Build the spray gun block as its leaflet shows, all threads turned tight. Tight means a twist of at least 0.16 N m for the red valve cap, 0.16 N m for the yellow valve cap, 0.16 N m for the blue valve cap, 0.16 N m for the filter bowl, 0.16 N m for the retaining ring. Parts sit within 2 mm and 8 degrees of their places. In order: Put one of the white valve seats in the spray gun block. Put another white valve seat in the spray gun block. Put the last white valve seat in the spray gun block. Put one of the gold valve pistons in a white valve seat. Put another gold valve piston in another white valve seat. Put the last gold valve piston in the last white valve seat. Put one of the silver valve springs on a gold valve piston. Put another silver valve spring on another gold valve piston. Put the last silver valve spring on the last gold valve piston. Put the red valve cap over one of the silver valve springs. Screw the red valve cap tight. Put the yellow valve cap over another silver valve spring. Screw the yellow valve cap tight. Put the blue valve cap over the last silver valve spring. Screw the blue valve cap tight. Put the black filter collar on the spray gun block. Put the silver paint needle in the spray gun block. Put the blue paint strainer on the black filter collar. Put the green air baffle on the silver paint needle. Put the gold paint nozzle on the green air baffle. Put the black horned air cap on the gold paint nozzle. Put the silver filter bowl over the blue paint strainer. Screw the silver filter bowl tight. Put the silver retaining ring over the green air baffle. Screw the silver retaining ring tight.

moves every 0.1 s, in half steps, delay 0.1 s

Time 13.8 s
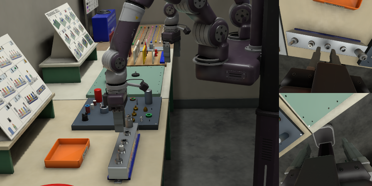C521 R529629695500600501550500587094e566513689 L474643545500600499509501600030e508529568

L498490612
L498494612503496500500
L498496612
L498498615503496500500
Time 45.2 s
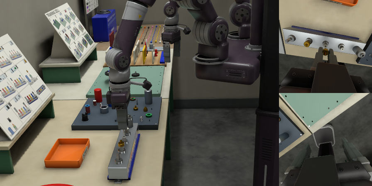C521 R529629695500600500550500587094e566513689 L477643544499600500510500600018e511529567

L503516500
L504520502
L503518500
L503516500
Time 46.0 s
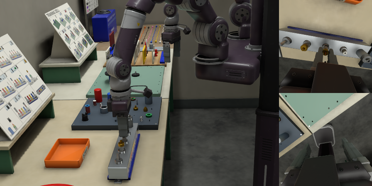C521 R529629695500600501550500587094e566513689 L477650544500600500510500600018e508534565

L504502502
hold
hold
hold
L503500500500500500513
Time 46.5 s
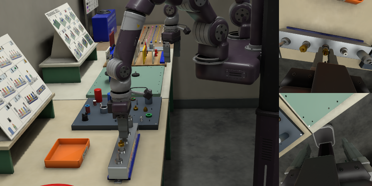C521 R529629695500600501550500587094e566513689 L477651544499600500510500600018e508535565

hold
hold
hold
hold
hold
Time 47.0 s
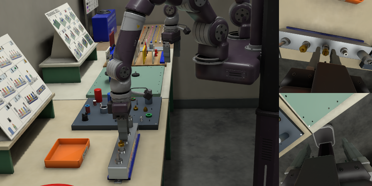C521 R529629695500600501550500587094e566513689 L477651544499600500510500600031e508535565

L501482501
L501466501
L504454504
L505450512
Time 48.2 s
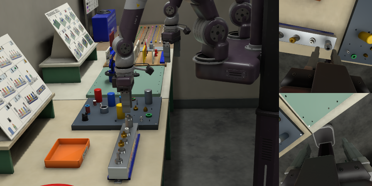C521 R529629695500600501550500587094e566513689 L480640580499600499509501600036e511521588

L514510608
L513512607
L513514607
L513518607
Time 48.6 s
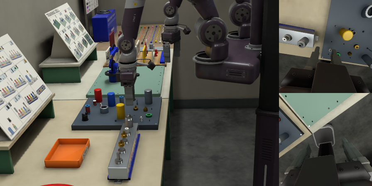C521 R529629695500600501550500587094e566513689 L482643602499600499509501600036e509522602

L513522607
L510526604
L510534598
L511540587
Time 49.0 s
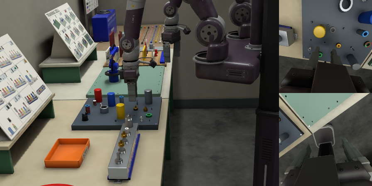C521 R529629695500600501550500587094e567513689 L483648621499600499509501600036e508525613

L508538560
L506530530
L502516511
L503506503
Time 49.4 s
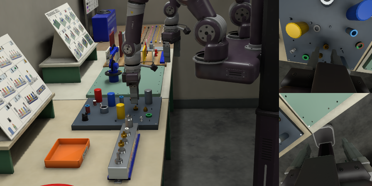C521 R529629696500600500550500587094e567513689 L485655632500600500509500600036e505532623

hold
hold
L503510500
L503522500
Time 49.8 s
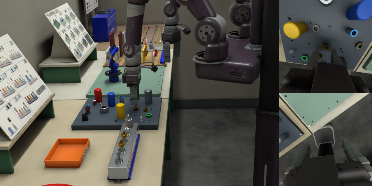C521 R529629695500600500550500587094e567513689 L485656632499600501509499600036e505532623

L501530501
L500530500
L503524500
L503516500
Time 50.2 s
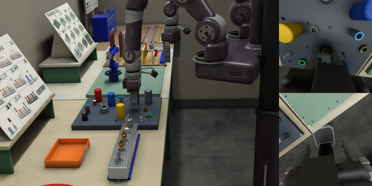C521 R529629695500600500550500587094e567513689 L484662632500600501509499600036e502537625

hold
L501500499
hold
L503500500500500500464
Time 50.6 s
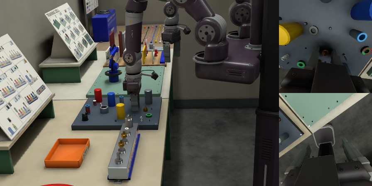C521 R529629695500600500550500587094e567513689 L485664632499600501509499600036e501539625

hold
hold
L501498499
hold
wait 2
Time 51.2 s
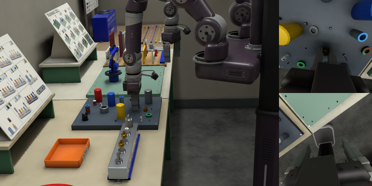C521 R529629695500600500550500587094e567513689 L485664632500600501509499600018e501540625

L503482500
L501464499
L501450486
L499446466
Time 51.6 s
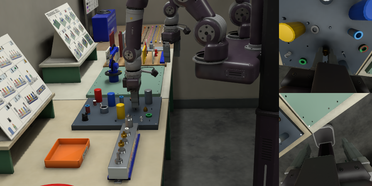C521 R529629695500600500550500587094e567513689 L485659632499600501509499600018e503536624

L496446439
L493446415
L491450400
L491456395
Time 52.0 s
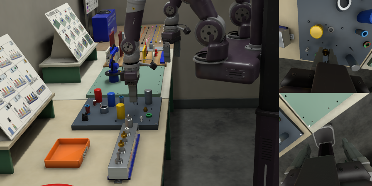C521 R529629695500600500550500587094e567513689 L483648618499600502509498600018e507526614

L493460393
L493462393
L490466390
L492472389
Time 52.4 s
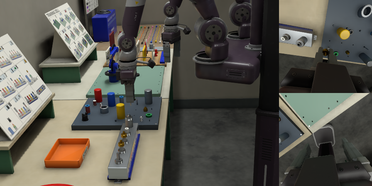C521 R529629695500600500550500587094e567513689 L481640595499600502509498600018e511520598

L492478389
L492486389
L491504395
L492522405
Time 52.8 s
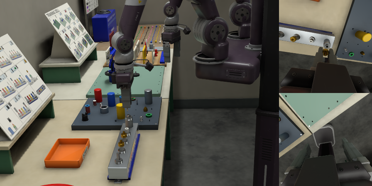C521 R529629695500600500550500587094e566513689 L479636572499600501510499600018e513519585

L496532436
L500532470
L503520492
hold
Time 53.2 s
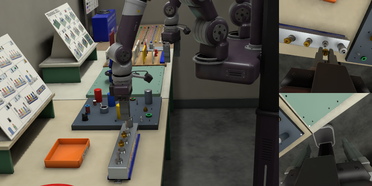C521 R528629695500600501550500587094e567513689 L478643560500600501509499600018e510525576

L503498500
hold
hold
hold
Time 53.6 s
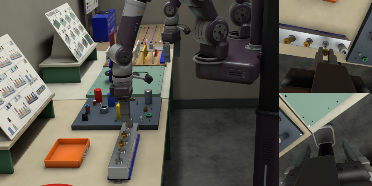C521 R529629695500600501550500587094e567513689 L478643560499600500509500600018e510526576

L503506503
L504514502
L503518500
L503518500
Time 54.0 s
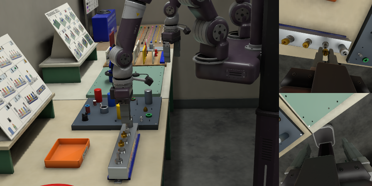C521 R529629695500600500550500587094e566513689 L478645560500600500509500600018e509527575

L503518500
L503516500
L501514501
L503514503
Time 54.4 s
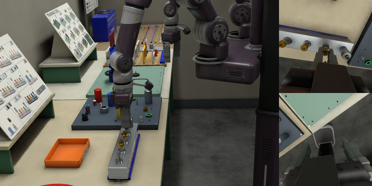C521 R529629695500600501550500587094e567513689 L478650560499600500509500600018e507530574

hold
L503500500
hold
hold
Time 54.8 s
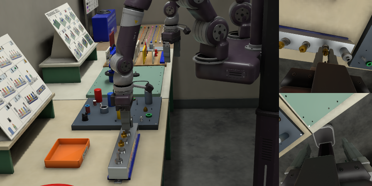C521 R529629695500600501550500587094e566513689 L478651560499600500509500600018e506531574

L503500500500500500513
hold
hold
hold
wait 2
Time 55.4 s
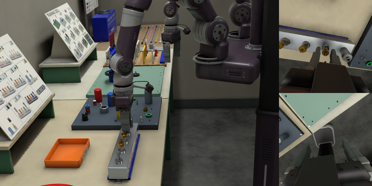C521 R529629695500600501550500587094e566513689 L478651560499600500509500600031e506532574

hold
hold
L501484501
L501468501
L503452503
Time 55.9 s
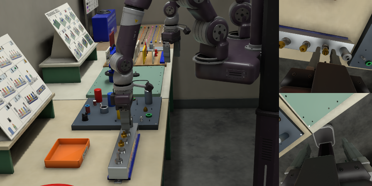C521 R529629695500600501550500587094e567513689 L478649560499600500509500600031e506531574

L507446510
L512456532
L521474559500500500497
L527496581
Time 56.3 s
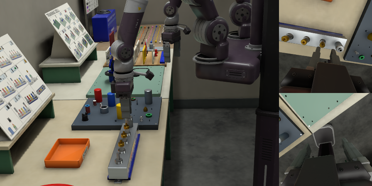C521 R529629695500600501550500587094e566513689 L480640565499600500509500600031e511523578

L529510592
L532520595
L532526595
L531532594
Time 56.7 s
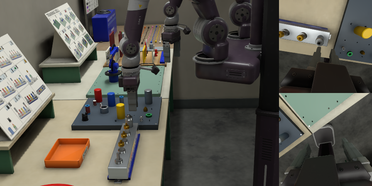C521 R529629695500600501550500587094e566513689 L486644587499600499509501600028e511522592

L531534588
L525534569
L517534549
L510534526
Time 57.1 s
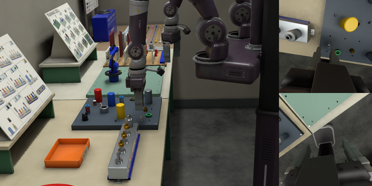C521 R529629695500600501550500587094e566513689 L490650601499600500509501600028e508525600

L505528509
L504516502
L503504500
hold
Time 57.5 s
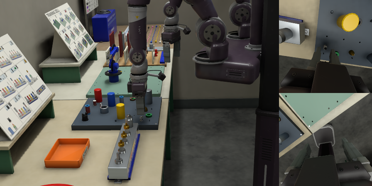C521 R529629695500600501550500587094e567513689 L491656603499600500509500600028e504530602

hold
L500508500
L500518500
L501524499
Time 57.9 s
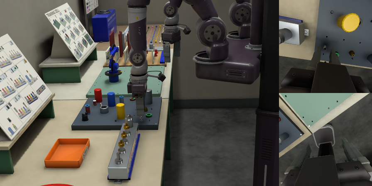C521 R529629695500600500550500587094e566513689 L491657603499600500509500600028e504531602

L501524499
L503518500
L503512500
hold
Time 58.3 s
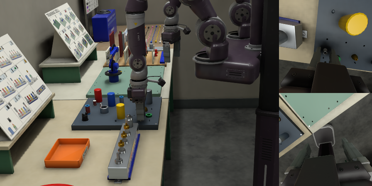C521 R529629695500600501550500587094e567513689 L490662603499600500509500600028e501535602

hold
hold
L500498500500502500480
hold
L503498500
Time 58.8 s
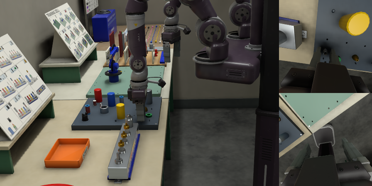C521 R529629695500600500550500587094e567513689 L490662603499600500510500600028e501536602

hold
hold
L503498500500498500497
L503498500500498500504
hold
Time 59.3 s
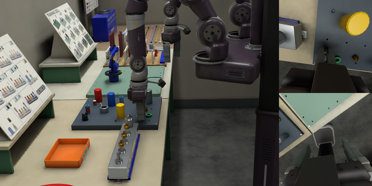C521 R529629695500600500550500587094e567513689 L491662603500600500509500600011e501536602

hold
L501482501
L500464497
L498440480
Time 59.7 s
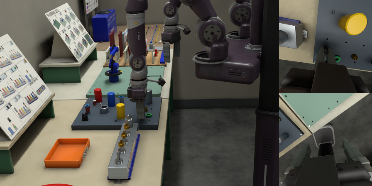C521 R528629695500600500550500587094e567513689 L490660603499600500509500600011e501535602

L495422461
L489424437500500500500
L485436417
L481450401
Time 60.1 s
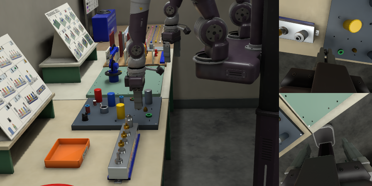C521 R529629695500600500550500587094e567513689 L488645593498600501510499600011e510523596

L480464397
L480474394
L479480393
L479486390
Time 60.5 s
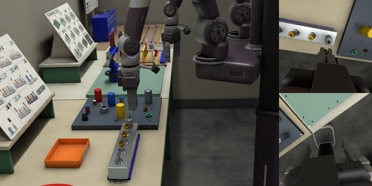C521 R529629695500600500550500587094e566513689 L484638571499600501510499600011e515519584

L479492390
L479498390
L479502390497500500500
L480508394
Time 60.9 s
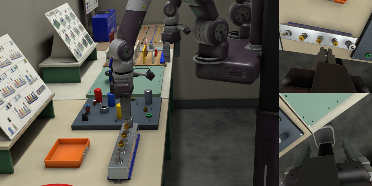C521 R529629695500600500550500587094e567513689 L479637548499600501510499600011e514523572

L482514403
L487518428
L492518456
L500510482
